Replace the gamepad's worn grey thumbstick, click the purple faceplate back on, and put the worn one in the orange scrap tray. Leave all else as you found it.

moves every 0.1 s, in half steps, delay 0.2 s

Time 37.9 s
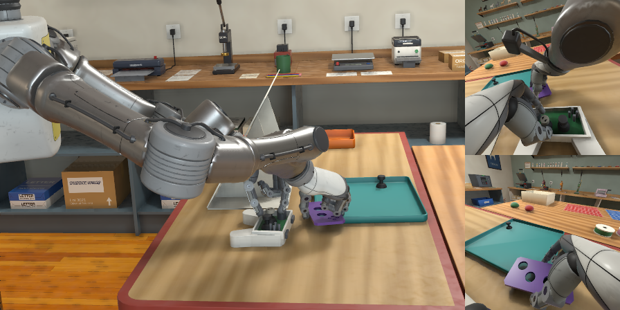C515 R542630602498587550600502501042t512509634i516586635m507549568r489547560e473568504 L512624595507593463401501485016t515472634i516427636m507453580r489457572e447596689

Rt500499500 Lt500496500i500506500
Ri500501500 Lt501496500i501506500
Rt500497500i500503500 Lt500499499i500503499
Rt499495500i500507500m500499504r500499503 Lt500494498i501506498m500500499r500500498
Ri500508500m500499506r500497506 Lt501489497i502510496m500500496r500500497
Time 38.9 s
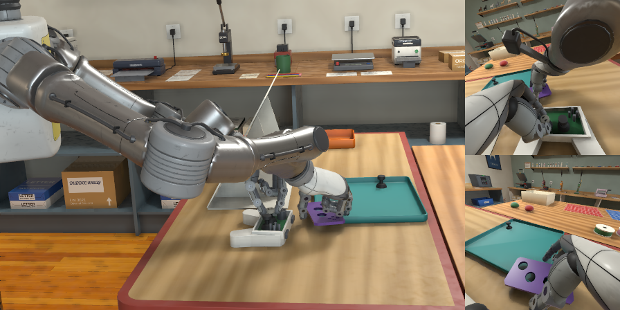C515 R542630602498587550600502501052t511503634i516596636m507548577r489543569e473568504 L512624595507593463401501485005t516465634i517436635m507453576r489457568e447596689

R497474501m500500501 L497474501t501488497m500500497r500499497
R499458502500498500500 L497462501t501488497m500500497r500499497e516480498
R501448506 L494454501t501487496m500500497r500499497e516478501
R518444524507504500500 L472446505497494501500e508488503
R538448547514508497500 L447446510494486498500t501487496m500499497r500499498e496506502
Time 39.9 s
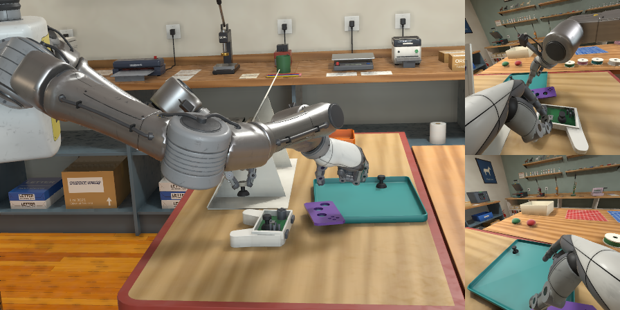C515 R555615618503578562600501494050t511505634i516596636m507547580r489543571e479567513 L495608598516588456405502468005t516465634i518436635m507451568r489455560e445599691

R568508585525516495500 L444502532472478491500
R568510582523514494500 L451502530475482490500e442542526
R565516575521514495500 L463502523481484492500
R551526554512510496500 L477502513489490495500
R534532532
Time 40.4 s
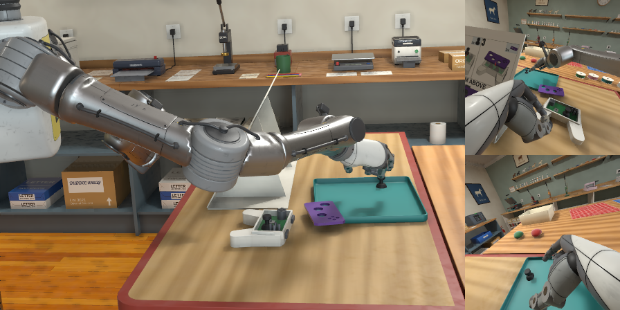C515 R574617640513563576599501483050t511505634i516596636m507547580r489543571e486576537 L482608605533574442413500451006t516465634i518436635m507451568r488454560e429613696

R517522514
R505506503501502498500 L498500499
hold
R496498499
hold
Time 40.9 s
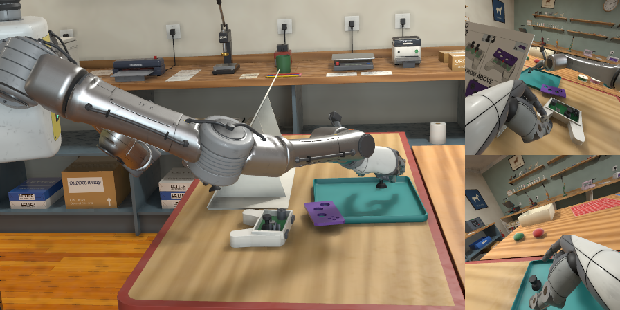C515 R581622646515560578598501480050t511505634i516596636m507547580r489543571e488578551 L481608606536572441414500448006t516465634i518436635m507451568r488454560e425616697

hold
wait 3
R494496498
hold
hold
hold
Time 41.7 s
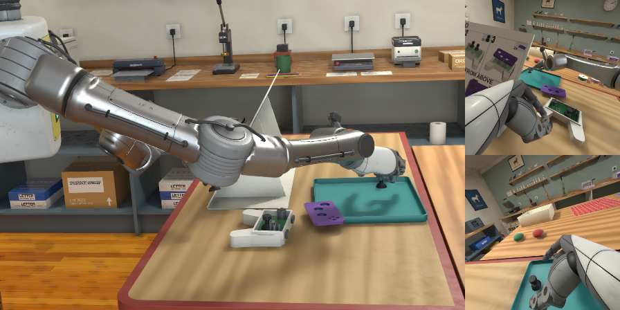C515 R581622646516560578598501480050t511505634i516596636m507547580r489543571e487578550 L481608606536572441414500448006t516465634i518436635m507451568r488454560e425616697

R497502508t500502500i500497500
R498508513t501505500i500494500
R499510516t501508500i500491500
R499508516t502510500i500490500
R500510514t501510500i500489500
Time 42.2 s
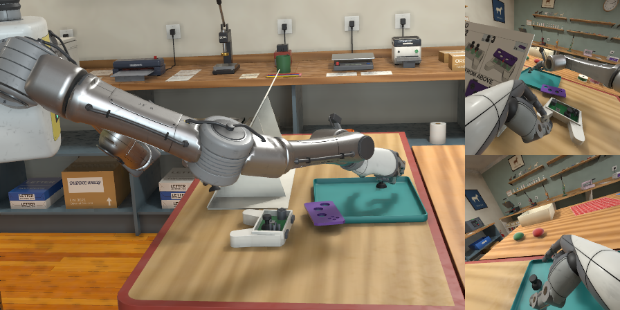C515 R581623647516560578598501480045t512509634i516591636m507547580r489543571e487578552 L481608606536572441414500448006t516465634i518436635m507451568r488454560e425616697

R500510514t501509500i500489500
R500510514t501508500i500495500
R500508514t501507500i500495500
R498506513t499499499i500495499
R498506513t500503499i501490498m500500498r500500498
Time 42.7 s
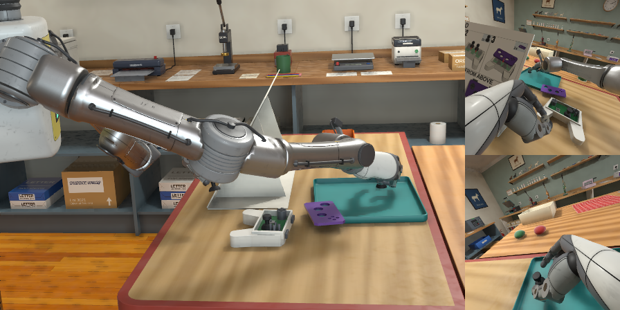C515 R583627651516560578598501480023t514523634i516577636m507547580r489543571e488579558 L481608606536572441414500448006t516465634i518436635m507451568r488454560e425616697

Rt500501500i500499500m500500501r500500501
Rt501503501m500500501r500500501
Rt500501500i500501500m500500501r500500501
Rt500506499i500493499m500500498r500500498
Rt500501500i499501500m499500500r500500499
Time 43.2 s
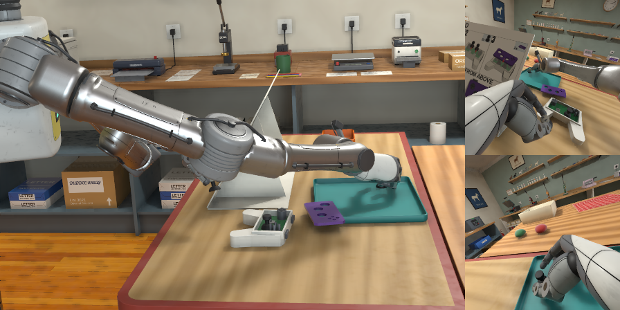C515 R583628653516560578598501480018t514526634i517573635m507547580r489543571e488579561 L481608606536572441414500448006t516465634i518436635m507451568r488454560e425616697

Rm500500501r500500501
Ri500504501r500500501
hold
hold
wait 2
R493496500 Lt503488497i501512496
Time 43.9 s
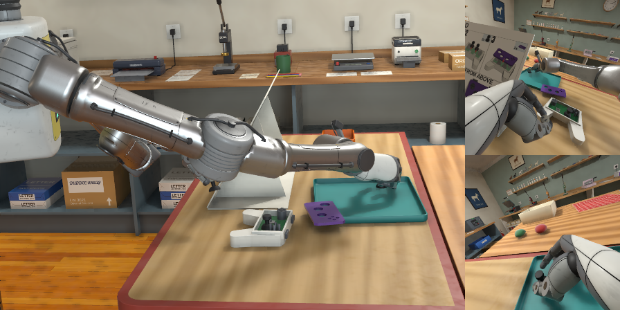C515 R583628653516560578598501480017t515527634i517574636m507547580r489543571e488579561 L481608606536572441414500448006t516465634i518436635m507451568r488454560e425616697

hold
hold
Lt504487496
Lt504487496
Rt501504500i500496500
Rt501505500i500494500 Lt504488497
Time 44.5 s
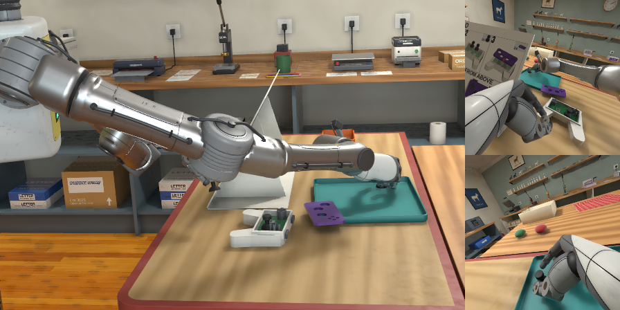C515 R583628653516560578598501480017t515527634i517574636m507547580r489543571e487579561 L481608606536572441414500448006t516465634i517436635m507451568r488454560e425616697

Rt501505500i500494500
Rt501504500i500494500
Rt500504500i500494500
Rt501504500i501494500
Rt500502499i501496498
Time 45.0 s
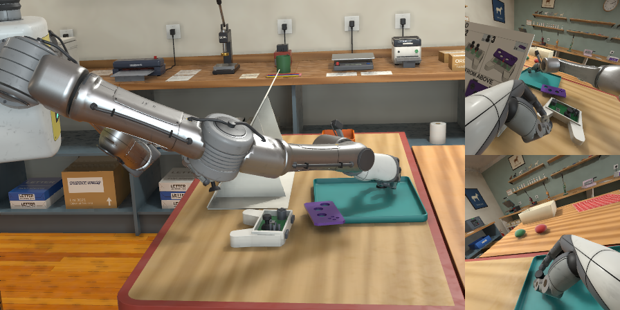C515 R583628653516560578598501480007t516533634i517566636m507547580r489543571e487579561 L481608606536572441414500448006t516465634i517436635m507451568r488454560e425616697

Rt500507498i501492497m500500498r500500498
Rt501512496i502488495m500500496r500500497
Rt501514496i502488496r500500497
R494488501t501513496m500500497r500500497
R493472503t501513496m500500497r500500497
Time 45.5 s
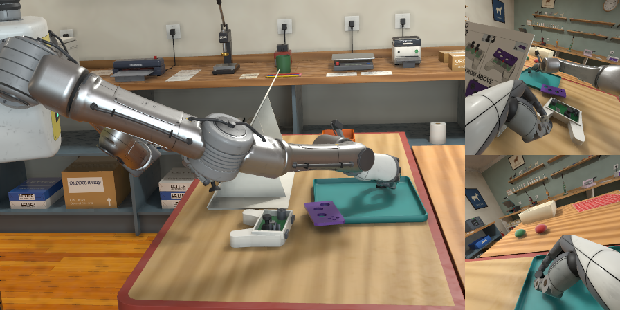C515 R583628653516560578598501480005t516534634i517564635m507547578r489543569e487579561 L481608606536572441414500448006t516465634i517436635m507451568r488454560e425616697

R493452500t501513496m500500497r500500497
R491434499t501512496m500500497r500501497
R475430483500498500500t501512497m500500497r500501497e505484453
R449440461500494500500t501512497m500500497r500501497e494496419
R425460440499490502500e482506394
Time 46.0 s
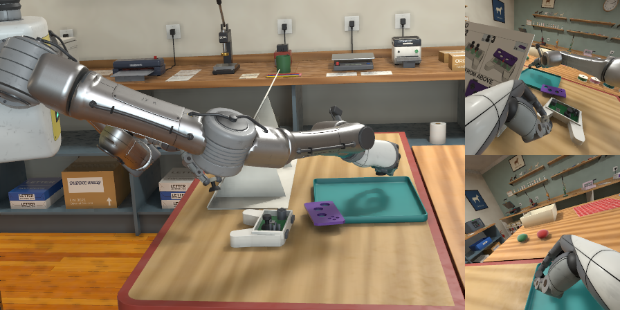C515 R582618652516560579598500480005t516534634i517564635m507547573r489544564e489576557 L481608606536572441414500448006t516465634i517436635m507451568r488454560e425616697

R413480432499486502500t501513496m500500497r500501498
R410494430500484500500
R410498430502484501500
R408500428501486503500t501512496m500501498r500501499
R408500428501486503500
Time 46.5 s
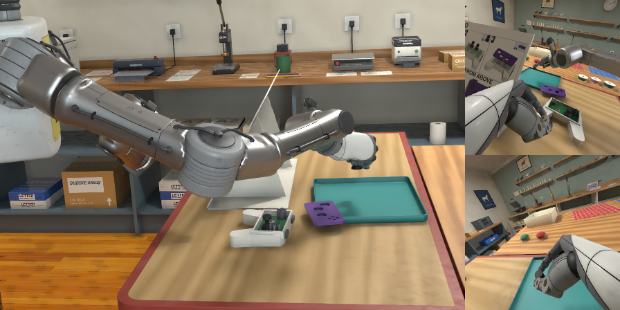C515 R563611636510560579599499488005t516534634i517564635m507548569r489546561e484577531 L481608606536572441414500448006t516465634i517436635m507451568r488454560e425616697

R408498428499486502500
R410498430502484501500
R410498430502484501500
R410498430501486503500
R410498430499486502500
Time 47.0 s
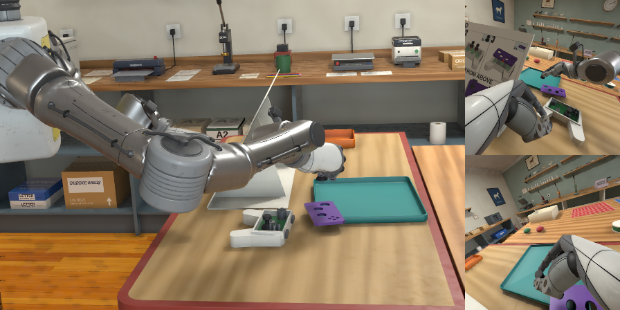C515 R541610617501560580600500499006t516534634i517564635m507549567r489546560e471574505 L481608606536572441414500448006t516465634i517436635m507451568r488454560e425616697

R408500428500486500500
R413502432502486501500
R421506442501486503500
R441516455501490503500
R462530474502494501500
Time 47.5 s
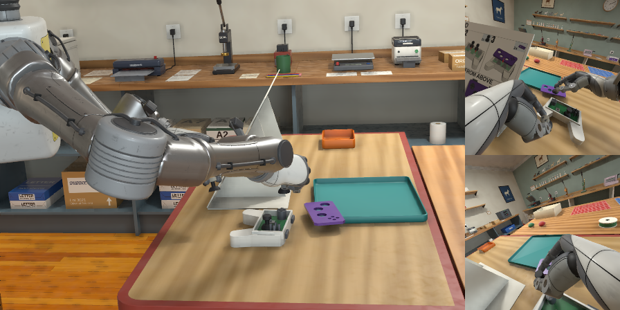C515 R518610598492560579600500510006t516534634i517564635m507549567r489546560e456561485 L481608606536572441414500448006t516465634i517436635m507451568r488454560e425616697

R478540490
R490542500
R492534504
R494516506
hold
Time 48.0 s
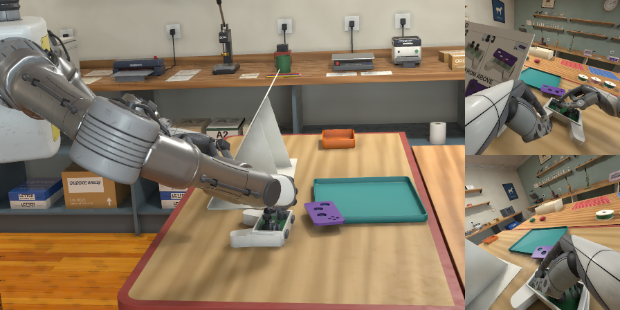C515 R512619592489560579599501513006t516534634i517564635m507549567r489546560e454554481 L481608606536572441414500448006t516465634i517436635m507451568r488454560e425616697

hold
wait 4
R499498504
hold
hold
hold
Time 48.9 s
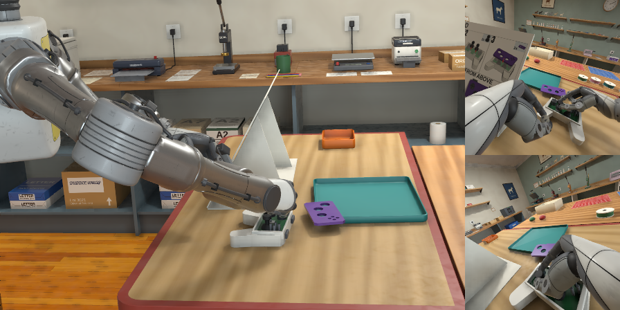C515 R512621593489560579599501513006t516534634i517564635m507549567r489546560e455554482 L481608606536572441414500448006t516465634i517436635m507451568r488454560e425616697

R495498504
R497500505
R499504504
R498506503
R498506503
R495506504
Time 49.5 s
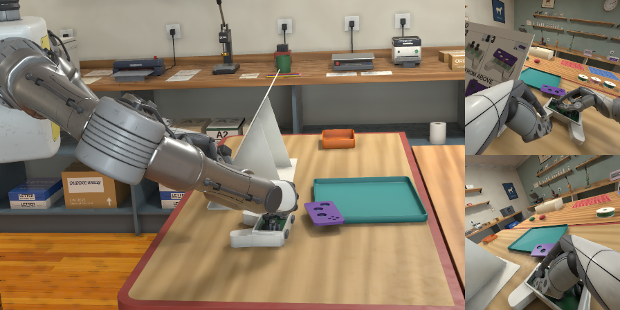C515 R512622593489560579599501513006t516534634i517564635m507549567r489546560e455554483 L481608606536572441414500448006t516465634i517436635m507451568r488454560e425616697

R495506504
R496508502
R496506502
hold
hold
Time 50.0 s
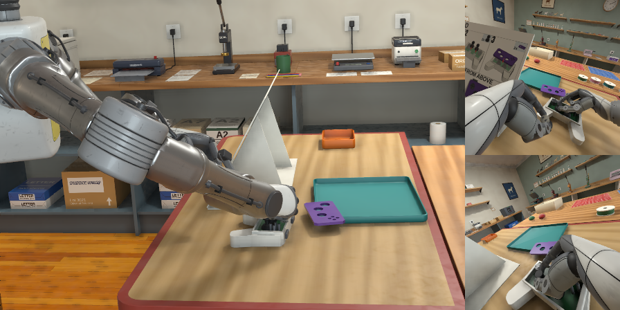C515 R512624593489560579599501514006t516534634i517564635m507549567r489546560e456554483 L481608606536572441414500448006t516465634i517436635m507451568r488454560e425616697

hold
Rt501506498i500494498
Rt500499500i500499500
Ri500501500
hold
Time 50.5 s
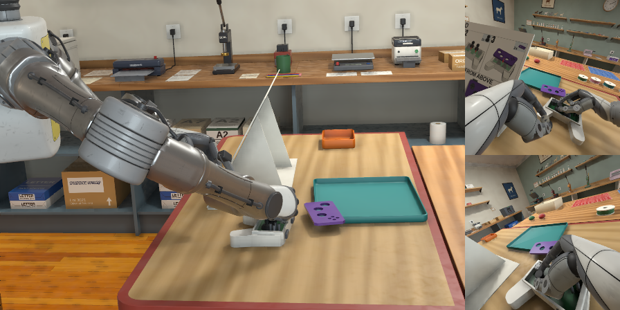C515 R512624593489560579599501513007t516534634i517564635m507549567r489546560e456554483 L481608606536572441414500448006t516465634i517436635m507451568r488454560e425616697

Rt500499500i500501500
Ri500501500
Rt500496500i500504500
hold
Ri500505500m500500502r500499504
Rt500500501i499503500m500499507r500497507
R498492503m500498508r500497507
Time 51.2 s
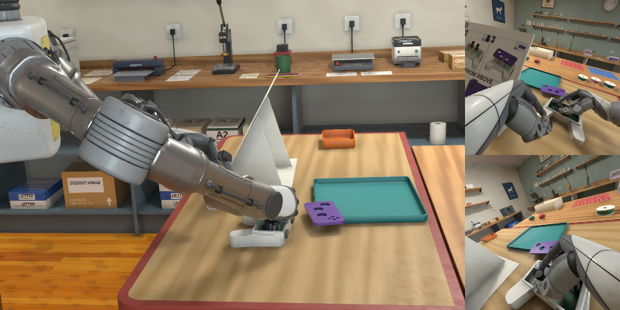C515 R512624593489560579599501513014t515529634i517569636m507549567r489546560e456554483 L481608606536572441414500448006t516465634i517436635m507451568r488454560e425616697

R498478503t500501500m499499508r500499506e488506497
R499462504m499500505e480510491
R506450506497500501500r500500503
R525452517488502499500m500500502e506510506
R551468527475506498500m500500502
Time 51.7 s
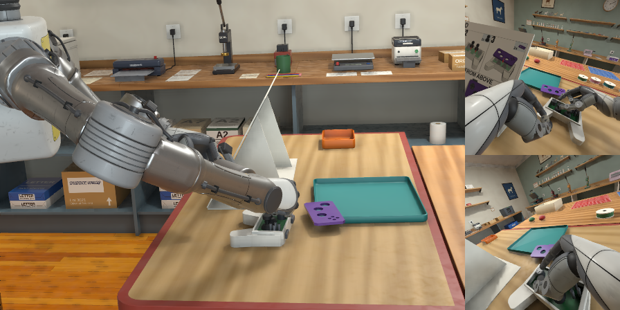C515 R513619593489560579599501513014t515530634i516572636m507547578r489544570e454555482 L481608606536572441414500448006t516465634i517436635m507451568r488454560e425616697

R575486532466510496500
R589492533463510497500
R586498534463510497500
R580502532463508497500
R560514526471506497500
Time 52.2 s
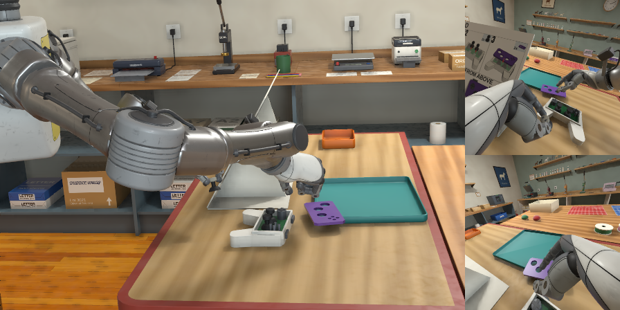C515 R530615599494577563600502507014t515530634i516572636m507547580r489543571e463560490 L481608606536572441415500448006t516465634i517436635m507451568r488454560e425616697

R532530514482504498500
R508532506
hold
R497504501
hold
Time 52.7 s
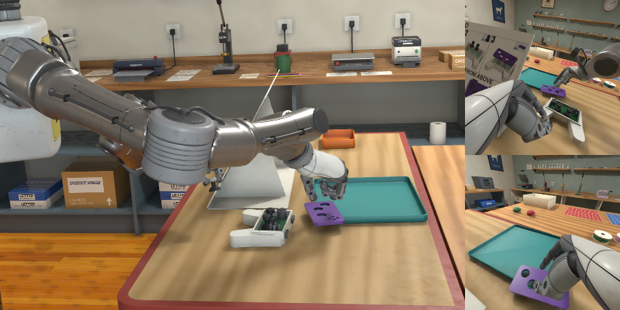C515 R541621602497587550600502503014t515530634i516572636m507547580r489543571e473562502 L481608606536572441414500448006t516465634i517436635m507451568r488454560e425616697

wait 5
R497498501
hold
hold
hold
R497500501t499496500i500503500
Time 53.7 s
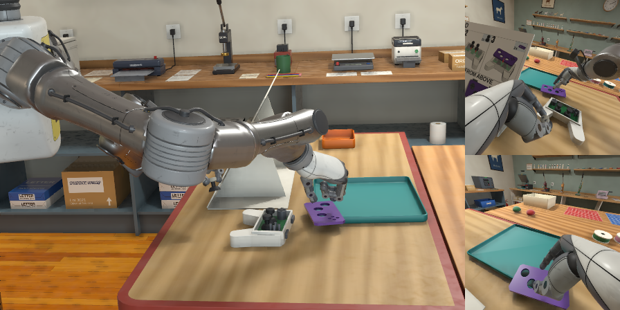C515 R541621602497587549600502503014t515530634i516572636m507547580r489543571e473563502 L481608606536572441414500448006t516465634i517436635m507451568r488454560e425616697

R497502501t499493500i500507500
R497502501501500498500t499490500i500510500
R497502501t498490500i499511500
R497502501t498489500i499511500
R499502502t498489500i500510500
R499504502t498489500i500510500
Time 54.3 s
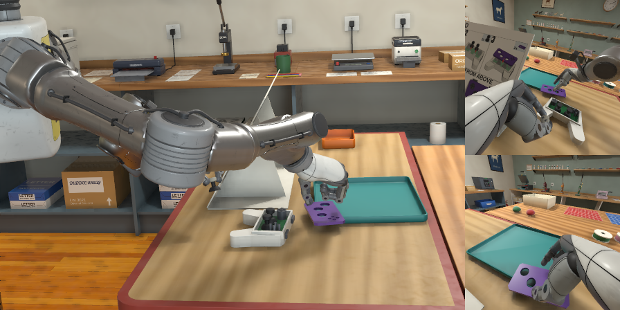C515 R541622602498587550600501503032t513518634i516584636m507547580r489543571e473563502 L481608606536572441414500448006t516465634i517436635m507451568r488454560e425616697

R497504501i501507500
R497504501i500504500
R496502502
R496502502
R497502501
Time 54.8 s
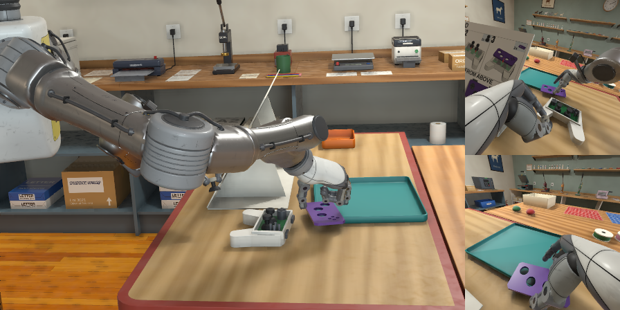C515 R541624602498587550600501503050t511505634i516597636m507547580r489543571e473564502 L481608606536572441414500448006t516465634i517436635m507451568r488454560e425616697

R497504501
R497504501
R497504501
hold
R498502503
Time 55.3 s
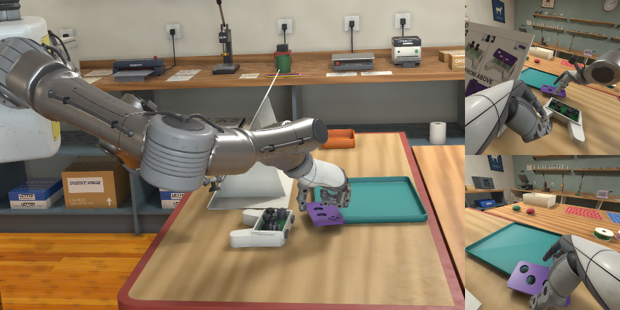C515 R541625602498587550600501503051t511505634i516597636m507547580r489543571e473565502 L481608606536572441414500448006t516465634i517436635m507451568r488454560e425616697

R498504503
R497510501
R497516501
R496516502
R496512502
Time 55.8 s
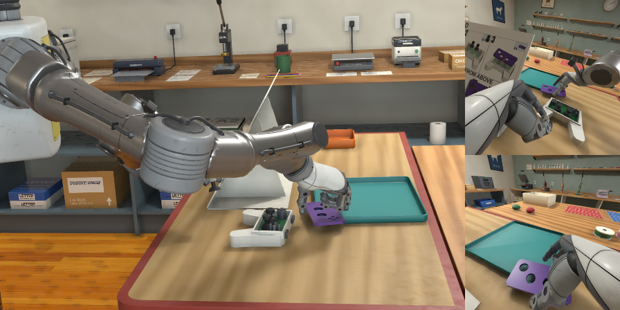C515 R541627602498587550600501503051t511505634i516597636m507547580r489543571e473566503 L481608606536572441414500448006t516465634i517436635m507451568r488454560e425616697

R497506501
hold
hold
R499496502
hold
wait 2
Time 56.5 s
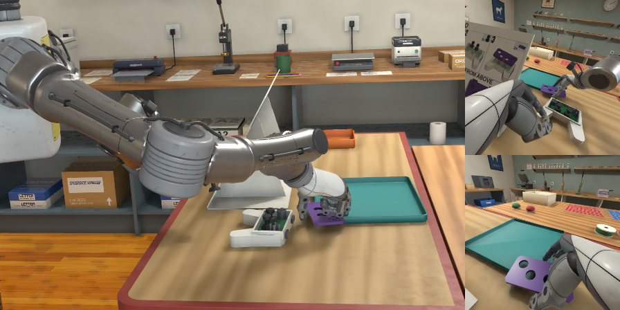C515 R541630602498587550600501503051t511505634i516597636m507547580r489543571e472567503 L481608606536572441414500448006t516465634i517436635m507451568r488454560e425616697

Rt500502500i500498500
Rt500503500i500497500
Rt500503500i500497500
Rt500503500i500497500
Rt500503500i500497500
Rt500503500i500497500
Rt500503500i500496500
hold
Rt499499500i500500499
Rt500508500i501492500m500500499r500500499
Rt501517499i502483499m500500496r500500497
Rt501523497i502478497
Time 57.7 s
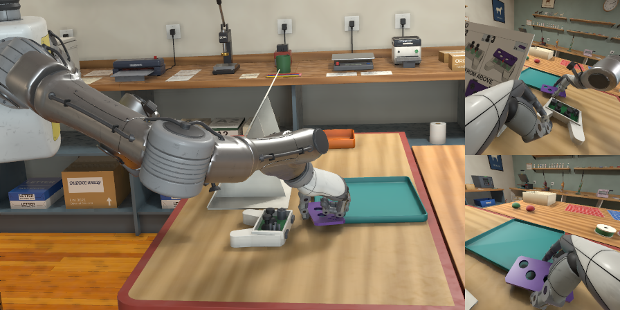C515 R541630602498587550600501503042t512510634i516590635m507547580r489543571e472567503 L481608606536572441414500448006t516465634i517436635m507451568r488454560e425616697

Rt501522497m500500497r500500497
Rt501524496i501478496m500500497r500500497
Rt501524497m500500497r500500497
Rt502524497m500500497r500501497
Rt502525495i502481497m500500497r500501497
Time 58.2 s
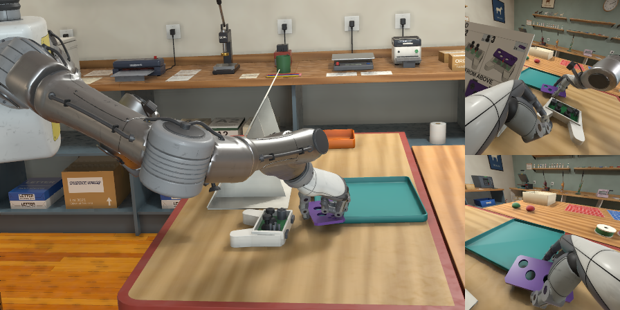C515 R541630602498587550600501503039t512512634i517587635m507547575r489543567e472567503 L481608606536572441414500448006t516465634i517436635m507451568r488454560e425616697

Rt502525496i502483498m500500497r500501497
Rt502525496m500500497
Rt501524496m500501497r500501498
Rt501525495i501482497
Rt501525495m500501499r500502499
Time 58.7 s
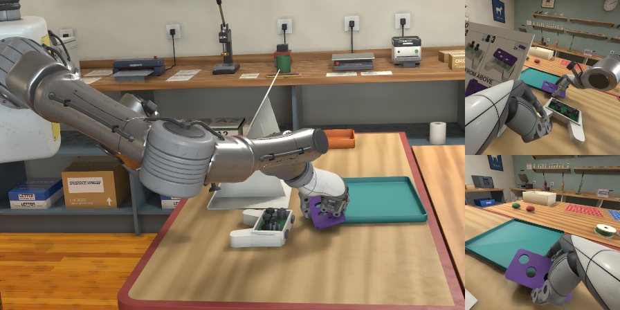C515 R541630602498587550600501503033t513515634i517581634m507547570r489545562e472567503 L481608606536572441414500448006t516465634i517436635m507451568r488454560e425616697

Rt501524495
Rt502524495
R496494502t502524496
R496486502t501524496
R497480501t501524496
R497478501t501524496
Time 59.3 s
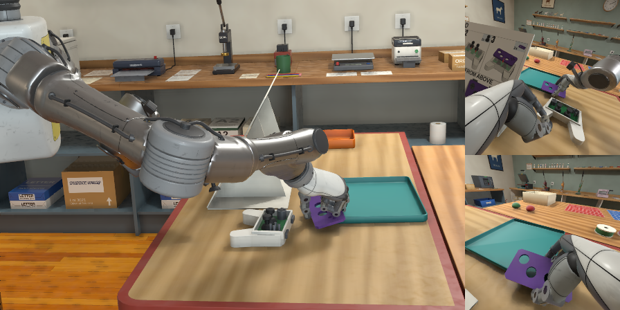C515 R541630602498587550600501503033t513515634i517581634m507548568r489547560e472567503 L481608606536572441414500448006t516465634i517436635m507451568r488454560e425616697

R497468501t501524496
R494450501t501524496
R478444493500506500500t501524496
R447452479500514500500t501524496
R420470468499522502500t501525496
